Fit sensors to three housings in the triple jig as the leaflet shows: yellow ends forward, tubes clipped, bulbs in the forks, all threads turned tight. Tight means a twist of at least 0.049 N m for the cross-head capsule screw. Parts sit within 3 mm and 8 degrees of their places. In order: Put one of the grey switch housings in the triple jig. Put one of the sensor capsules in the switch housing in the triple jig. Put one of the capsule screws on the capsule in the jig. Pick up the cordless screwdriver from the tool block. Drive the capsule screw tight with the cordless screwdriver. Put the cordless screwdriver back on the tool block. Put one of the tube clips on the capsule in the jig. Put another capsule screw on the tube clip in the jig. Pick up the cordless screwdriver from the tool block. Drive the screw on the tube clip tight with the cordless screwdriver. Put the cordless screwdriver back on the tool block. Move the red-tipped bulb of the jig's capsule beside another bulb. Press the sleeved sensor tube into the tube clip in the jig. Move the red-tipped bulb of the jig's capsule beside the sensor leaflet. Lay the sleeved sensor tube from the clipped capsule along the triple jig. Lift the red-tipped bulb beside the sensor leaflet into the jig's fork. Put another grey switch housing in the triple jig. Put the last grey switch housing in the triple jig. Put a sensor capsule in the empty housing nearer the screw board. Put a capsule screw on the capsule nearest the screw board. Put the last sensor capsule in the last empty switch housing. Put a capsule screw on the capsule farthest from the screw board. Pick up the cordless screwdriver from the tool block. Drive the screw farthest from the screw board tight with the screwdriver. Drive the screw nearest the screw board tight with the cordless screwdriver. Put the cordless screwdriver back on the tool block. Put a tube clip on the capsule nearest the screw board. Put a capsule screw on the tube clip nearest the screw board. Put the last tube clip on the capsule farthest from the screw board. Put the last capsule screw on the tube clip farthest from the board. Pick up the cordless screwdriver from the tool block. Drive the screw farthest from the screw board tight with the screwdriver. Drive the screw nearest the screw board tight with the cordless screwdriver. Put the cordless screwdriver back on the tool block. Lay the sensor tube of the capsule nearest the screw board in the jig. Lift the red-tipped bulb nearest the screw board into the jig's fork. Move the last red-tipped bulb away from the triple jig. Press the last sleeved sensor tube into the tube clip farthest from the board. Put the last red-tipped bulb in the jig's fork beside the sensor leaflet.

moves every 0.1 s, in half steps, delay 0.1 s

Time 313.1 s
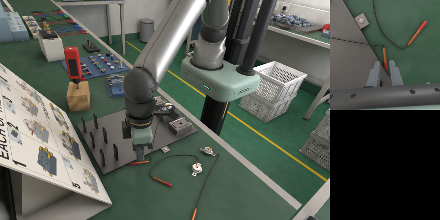C536 R492615350500600500522500402017e533504411

R514516501500498500496
R528532503
R521538500
R507534499
R500524500
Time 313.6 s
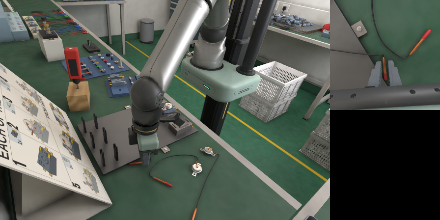C536 R495622350500600500522500403013e534505409

R500510500
hold
R500500500500500500497
hold
R500500500500500500497
R500500500500500500497
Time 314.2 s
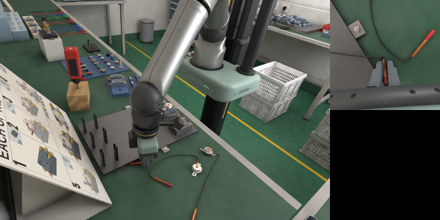C536 R495624350500600500522500403010e534507408

hold
R500500500500500500497
hold
hold
R500500500500500500506
